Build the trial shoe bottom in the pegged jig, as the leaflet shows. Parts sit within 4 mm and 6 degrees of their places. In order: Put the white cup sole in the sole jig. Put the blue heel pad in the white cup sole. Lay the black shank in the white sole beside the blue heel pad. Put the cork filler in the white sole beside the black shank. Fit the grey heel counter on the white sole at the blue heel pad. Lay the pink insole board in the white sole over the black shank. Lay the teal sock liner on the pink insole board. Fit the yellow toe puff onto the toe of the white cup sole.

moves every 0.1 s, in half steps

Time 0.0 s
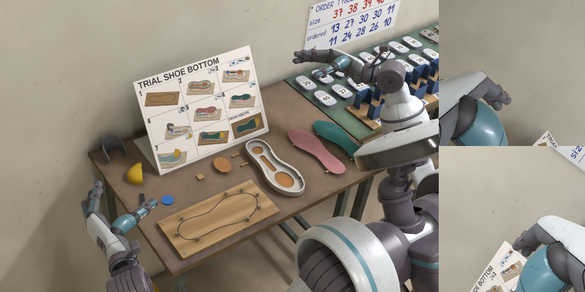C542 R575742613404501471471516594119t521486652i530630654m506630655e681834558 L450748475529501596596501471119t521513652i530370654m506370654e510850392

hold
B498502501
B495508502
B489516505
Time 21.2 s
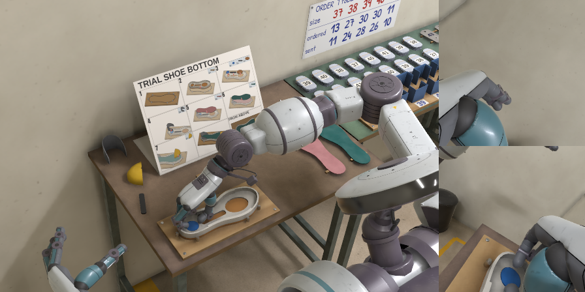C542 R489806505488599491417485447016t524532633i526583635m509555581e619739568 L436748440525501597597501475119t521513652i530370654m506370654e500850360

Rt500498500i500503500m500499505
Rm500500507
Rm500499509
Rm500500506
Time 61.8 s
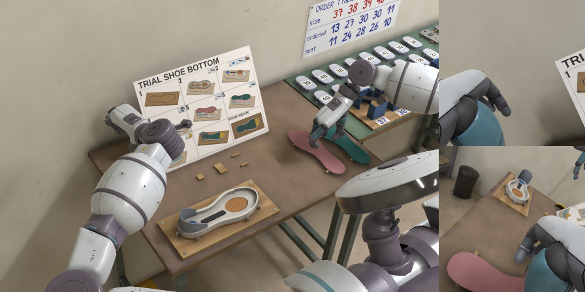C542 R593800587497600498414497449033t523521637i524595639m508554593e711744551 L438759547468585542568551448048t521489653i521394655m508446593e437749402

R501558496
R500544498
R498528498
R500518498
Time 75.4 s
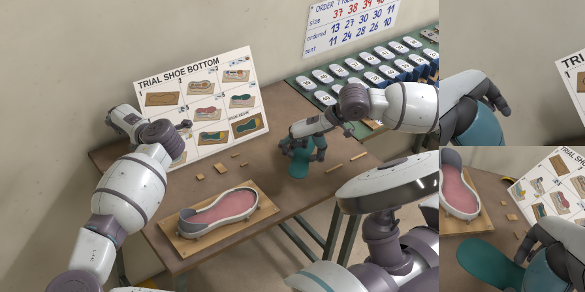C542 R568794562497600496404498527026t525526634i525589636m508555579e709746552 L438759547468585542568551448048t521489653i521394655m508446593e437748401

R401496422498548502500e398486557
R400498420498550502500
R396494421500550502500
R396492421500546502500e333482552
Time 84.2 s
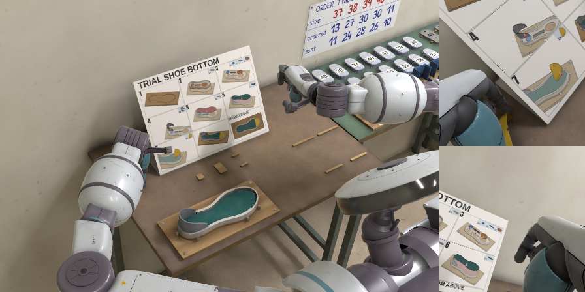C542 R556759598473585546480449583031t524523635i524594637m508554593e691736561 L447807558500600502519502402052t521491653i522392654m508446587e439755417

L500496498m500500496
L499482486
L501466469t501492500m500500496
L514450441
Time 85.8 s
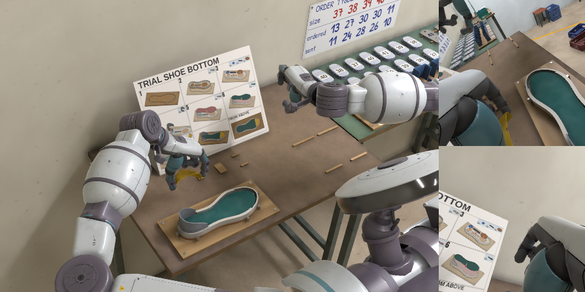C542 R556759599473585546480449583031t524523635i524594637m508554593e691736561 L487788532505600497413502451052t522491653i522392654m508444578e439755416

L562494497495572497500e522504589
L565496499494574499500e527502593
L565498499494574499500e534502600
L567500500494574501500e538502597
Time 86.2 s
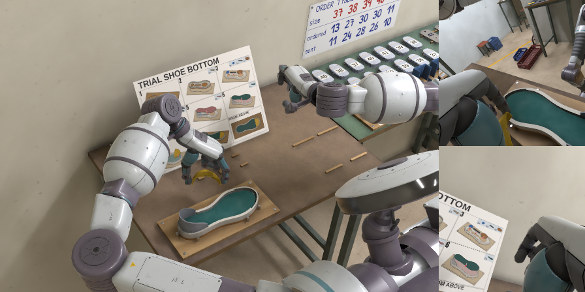C542 R556759599473585546480449583031t524523635i524594637m508554593e691736561 L499787531502600492400502501052t522491653i522392654m508444578e444756434

L567502500496574501500e542500596
L569504500496574501500e546500595
L573504499494572501500e546480589
L577508498494572503500e548446585
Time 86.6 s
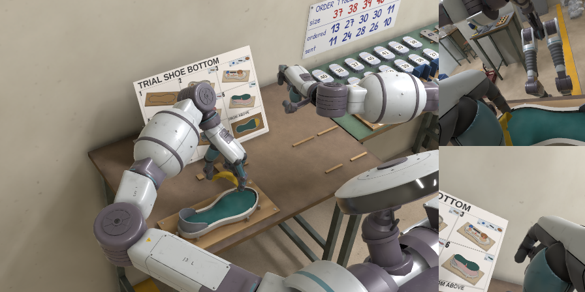C542 R555759599473585546480449583031t524523635i524594637m508554593e691736561 L514788531496599490414502551052t522491653i522392654m508444578e453754452

L579512496496572503500e548424575
L568522494496560503500e546428563
L554532492496544503500e539442548
L528526495498524500500e520468523
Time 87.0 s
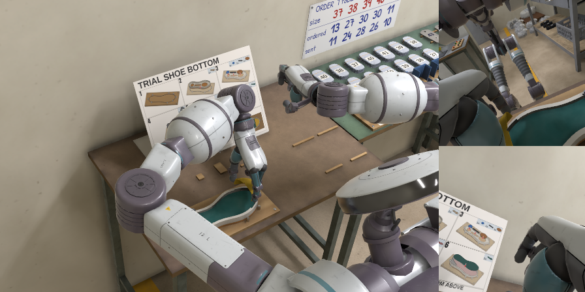C542 R556759599473585546480449583031t524523635i524594637m508554593e691736561 L527793530490599491441502581052t522491653i522392654m508444578e462740465

hold
hold
hold
hold
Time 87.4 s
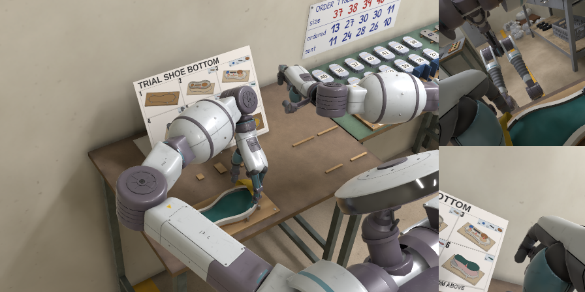C542 R555759598473585546480449583031t524523635i524594637m508554593e691736561 L527793530491599491442502581052t522491653i522392654m508444578e463739466

L502500502e504472501
Le508446501
Le512430500
Le516428499
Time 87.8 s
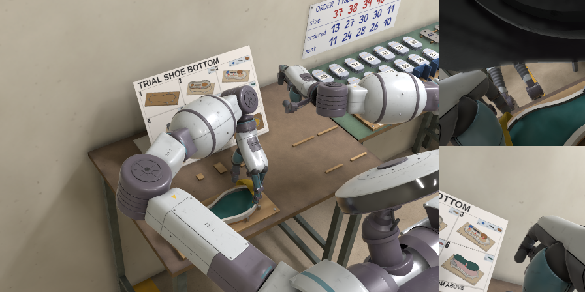C542 R556759599473585546480449583031t524523635i524594637m508554593e691736561 L527793530491599491442502581052t522491653i522392654m508444578e464730466

Le516432497
Le520432498
Le524430500
Le527436501
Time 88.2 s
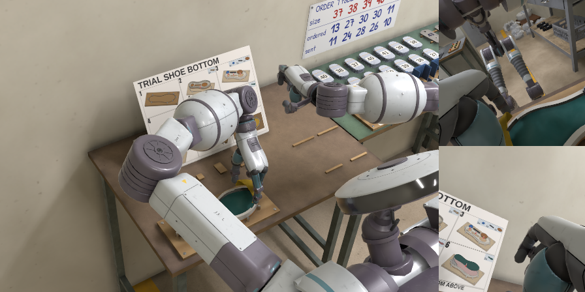C542 R556759599473585546480449583031t524523635i524594637m508554593e691736561 L527794530491599491442502581052t522491653i522392654m508444578e468715466

L500498500e529438501
Le525450502
hold
hold
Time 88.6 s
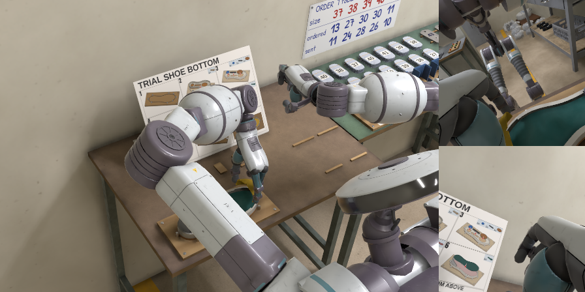C542 R556759598473585546480449583031t524523635i524594637m508554593e691736561 L527793530491599491442502581052t522491653i522392654m508444578e473706467

hold
hold
hold
L497504496
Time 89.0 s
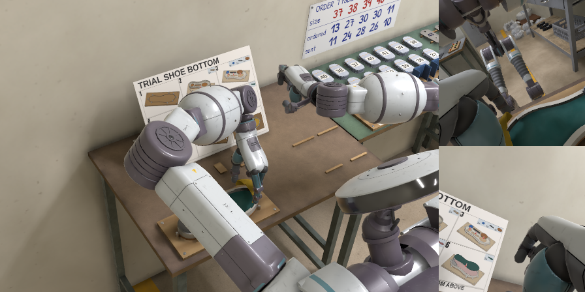C542 R556759599473585546480449583031t524523635i524594637m508554593e691736561 L527793530491599491442502581052t522491653i522392654m508444578e473706467

L495510495502502500500e487518494
L495516495e483530497
L498516498e486530501
L500512502
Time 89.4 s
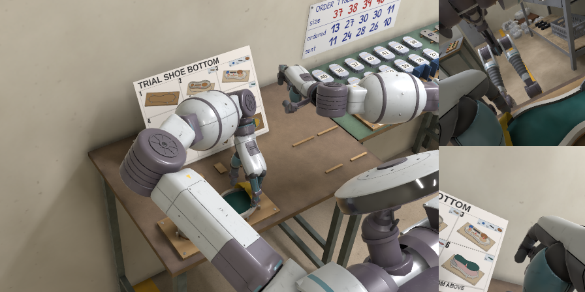C542 R555759599473585546480449583031t524523635i524594637m508554593e691736561 L526796529491599492442501582052t522491653i522392654m508444578e470710466

L504510501502500498500
L504508499503500493500t502492500i500508500
L498506498506500491500
L493506497508500488500
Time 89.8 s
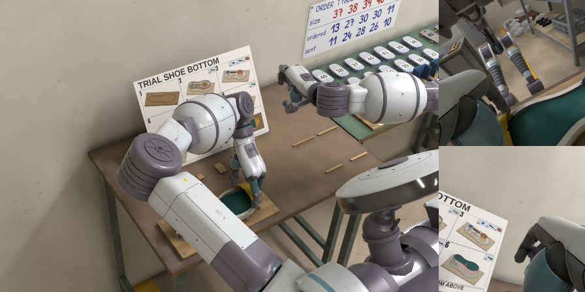C542 R556759599473585546480449583031t524523635i524594637m508554593e691736561 L526798529496600495442502582053t523491653i521392654m508444578e468713465

L495506497510500486500
L498504498
hold
hold
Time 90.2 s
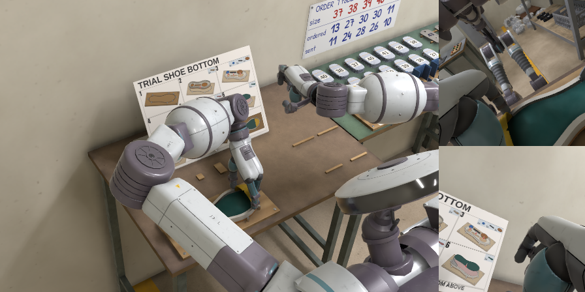C542 R555759598473585546480449583031t524523635i524594637m508554593e691736561 L526799529501600499443502582053t523491653i521392654m508444578e465715462

Lt500494500i501506500
Lt500498500i500502500
Lt500501500i500499500
hold
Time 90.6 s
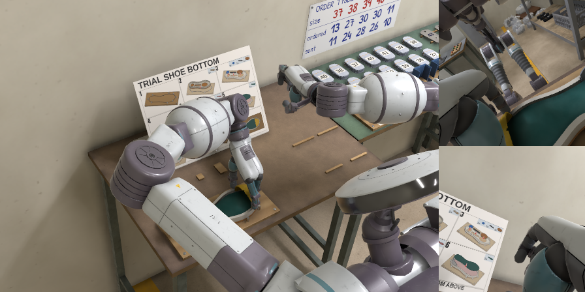C542 R556759598473585546480449583031t524523635i524594637m508554593e691736561 L526799529501600499442502582055t523493653i521391654m508444578e465715462

Lt500501500i500499500
Lt500501500i500499500
Lt500503500i500497500
Lt500506500i500494500m500501504
Lt499504500i500496500m500502508
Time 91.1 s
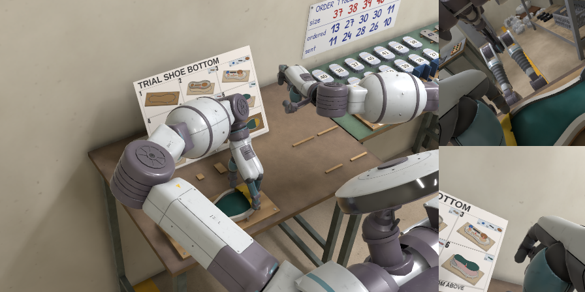C542 R556759598473585546480449583031t524523635i524594637m508554593e691736561 L526799529501600499443502582059t523496653i521388654m508445579e465715462

Lm500502509
Li500501500m500501509
Lm500499507
hold
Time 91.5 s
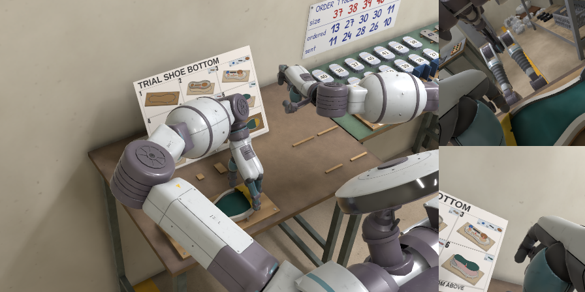C542 R556759599473585546480449583031t524523635i524594637m508554593e691736561 L526799529501600499443502582061t522498653i521386654m508447589e465715462

hold
L500472500m500500501e503480493
L502440502e506466491
L511408506e511460492
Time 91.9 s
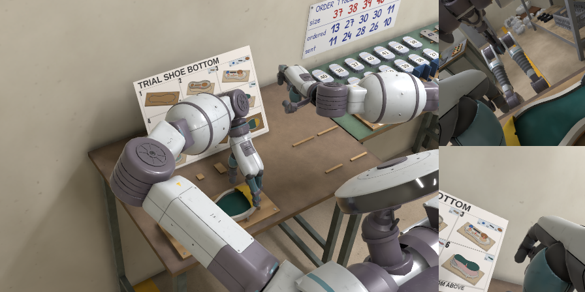C542 R555759599473585546480449583031t524523635i524594637m508554593e691736561 L526793529501600499443502582062t522498653i521386654m508446593e465712461

L518398509e506484499
L521396513e509486503
L516414511e513478502
L510448508e513480504
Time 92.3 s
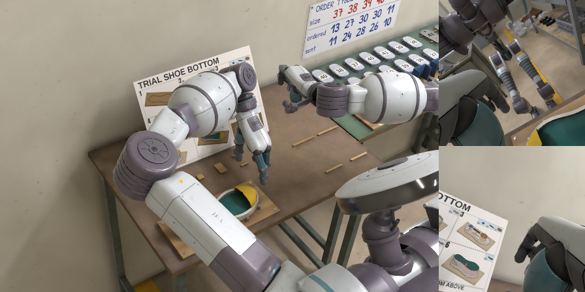C542 R556759598473585546480449583031t524523635i524594637m508554593e691736561 L529774531501600499443501582062t522498653i521386654m508446593e467707460

L505480503e507492505
Le500502502
hold
hold
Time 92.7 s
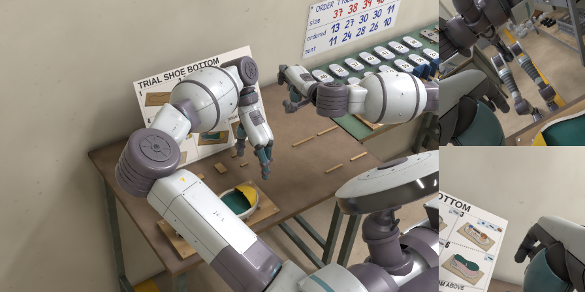C542 R556759598473585546480449583031t524523635i524594637m508554593e691736561 L530770532501600499443502582062t522498653i521386654m508446593e468706461

Lt520488502i502489498m500500507
Lt553461495i505472492m498486538
Lt569429475i511449477m497434562
Lt549408452i511452472m498380535
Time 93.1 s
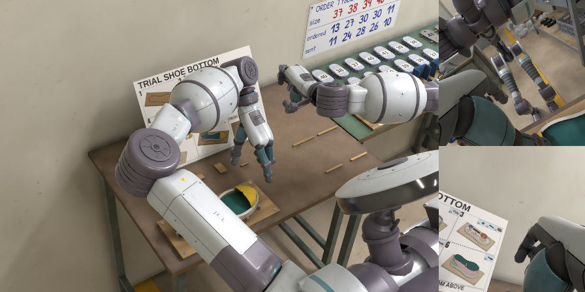C542 R556759598473585546480449583031t524523635i524594637m508554593e691736561 L530770532501600499442502582050t573465649i526358646m506432633e468706461

Lt500407443i511469478m500380494
Lt479439459
Lt482475485i504494493m501484489
Lt493498501i502501501m500510508
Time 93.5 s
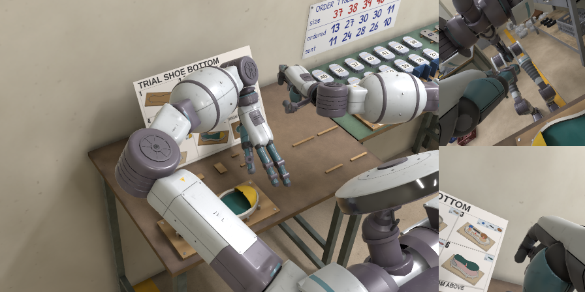C542 R556759598473585546480449583031t524523635i524594637m508554593e691736561 L530770532501600499442502582034t577375593i537326624m506315630e468706461

Lt495510513i503514513m500563527
Lt485517519i503524520m501617497
Lt474523519i503528520m501616447
Lt472518512m500571429
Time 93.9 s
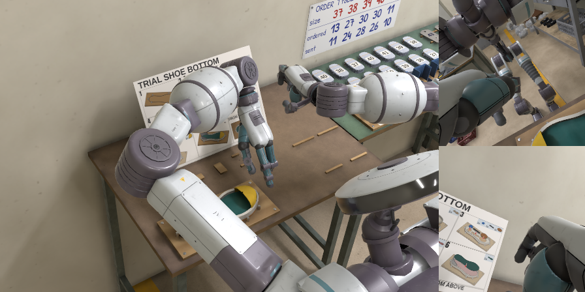C542 R556759598473585546480449583031t524523635i524594637m508554593e691736561 L530770532501600499443502582000t563392613i540348642m507432634e468706461

Lt482512504i500513506
Lt493503498i499509504
Lt499503500m500500492
L498504502t500503501m500499494
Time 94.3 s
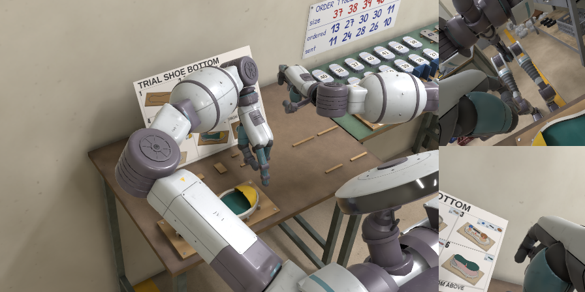C542 R556759599473585546480449583031t524523635i524594637m508554593e691736561 L530770532501600499443502582000t545401615i540362649m507451584e468706461

L492518514498500498500
L487534529497500496500e506524521
L481546540495500495500e512530530
L479548542493500495500e514534534
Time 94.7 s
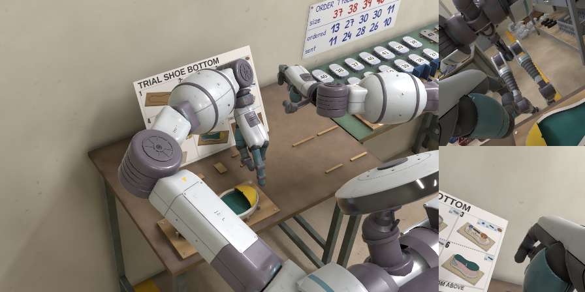C542 R556759598473585546480449583031t524523635i524594637m508554593e691736561 L529774535503600497443504582000t545404617i540363649m507450580e469711465

L481548540493500497500e515540536
L481548540495500497500e515542536
L481548540495500497500e519540539
L481550540495500497500e520538535
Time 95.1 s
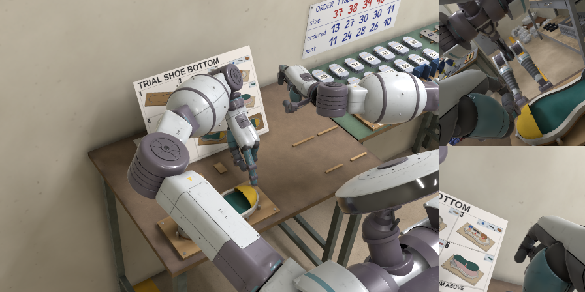C542 R556759598473585546480449583031t524523635i524594637m508554593e691736561 L524786545507599491443511581000t545405617i540363649m507450580e473719473

L484554533495500497500e518540531
L488552524497500496500e510538523
L494538513e506522513
L498528502
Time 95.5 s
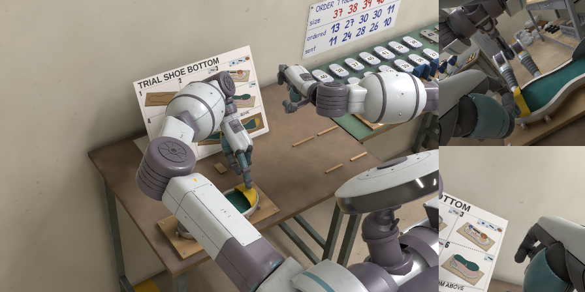C542 R556759599473585546480449583031t524523635i524594637m508554593e691736561 L521796550509599488443515581000t545405617i540363649m507450580e476727478

L500518500500500502500
L500512500
L503510504i500502501
L505506505
